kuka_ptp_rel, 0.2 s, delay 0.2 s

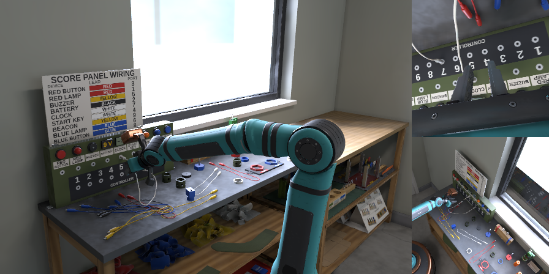R joints -18 -10 118 -31 21 36, 695 164 983, 82 8 -57, -9 100 0, 25. Camera -524 739 1508, 76 -58 -28, -61 -80 1

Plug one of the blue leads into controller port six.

PTP_REL {A1 -1.28, A2 1.09, A3 1.59, A4 -7.03, A5 -0.27, A6 8.23}
